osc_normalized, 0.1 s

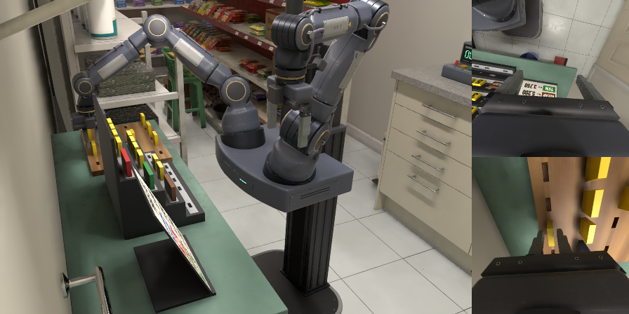R 540 -396 60, 0 0 -100, -99 10 0, 26. L 241 360 331, 0 0 -100, 0 100 0, 110. Base. Camera 788 1098 724, -44 -78 -45, -87 49 0

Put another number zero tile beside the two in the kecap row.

[0.000, 0.000, 0.000, 0.000, 0.000, 0.000, 1.00, 0.000, 0.000, 0.000, 0.000, 0.000, 0.000, -1.00, 0.000, 0.000, 0.000]
